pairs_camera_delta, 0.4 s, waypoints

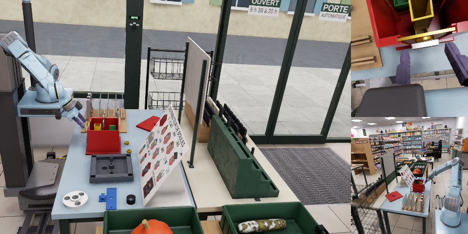R -457 18 1520, 53 72 45, 17 43 -88, 52. Base. Camera 1625, 9 -90 -42

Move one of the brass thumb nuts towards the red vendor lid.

position x=+4 y=-38 z=-17 rotation rx=+0.3 ry=-0.2 rz=+0.4 | base forward=+0 left=+0 turn_left=+0.0
